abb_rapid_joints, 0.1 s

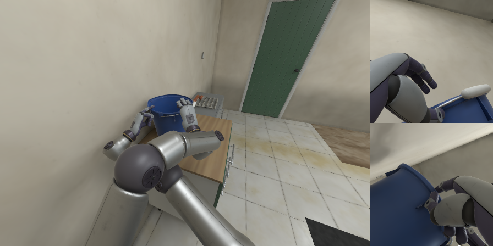R joints -41 79 51 -121 101 87, 661 67 213, 49 -83 -27, 50 1 87, 0, tips 36 86 104, 30 125 132, 5 28 83, -11 25 77. L joints -48 53 79 47 -82 -53, 639 -92 275, 95 16 -26, -24 -13 -96, 38, tips 16 -24 137, 25 -79 138, 6 -79 138, -14 -75 134. Camera 58 -13 576, 83 -12 -55, -14 -99 0
T_ROB_R: MoveAbsJ [-41.4,79.0,50.7,-121.1,100.7,87.4], vmax, fine, tool0;
T_ROB_R: g_MoveTo 0.0;
T_ROB_R: Set_thumb [36.4,85.6,104.3];
T_ROB_R: Set_index [29.5,125.2,132.4];
T_ROB_R: Set_middle [5.5,27.6,83.4];
T_ROB_R: Set_ring [-10.6,24.9,77.2];
T_ROB_L: MoveAbsJ [-48.2,52.9,79.0,46.5,-82.4,-53.0], vmax, fine, tool0;
T_ROB_L: g_MoveTo 38.4;
T_ROB_L: Set_thumb [16.3,-24.3,136.9];
T_ROB_L: Set_index [25.0,-79.1,137.7];
T_ROB_L: Set_middle [5.5,-79.2,137.7];
T_ROB_L: Set_ring [-13.9,-74.7,133.9];

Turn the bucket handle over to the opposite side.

T_ROB_R: MoveAbsJ [-41.4,79.0,50.9,-120.9,100.6,87.2], vmax, fine, tool0;
T_ROB_R: Set_thumb [36.4,85.5,104.3];
T_ROB_R: Set_index [28.6,119.0,135.0];
T_ROB_R: Set_middle [5.5,27.4,83.4];
T_ROB_R: Set_ring [-10.5,24.9,77.1];
T_ROB_L: MoveAbsJ [-48.4,52.7,77.1,48.6,-81.8,-52.5], vmax, fine, tool0;
T_ROB_L: g_MoveTo 36.0;
T_ROB_L: Set_thumb [16.2,-25.4,136.9];
T_ROB_L: Set_index [25.1,-78.8,137.7];
T_ROB_L: Set_middle [5.5,-78.7,137.7];
T_ROB_L: Set_ring [-14.2,-74.7,133.9];
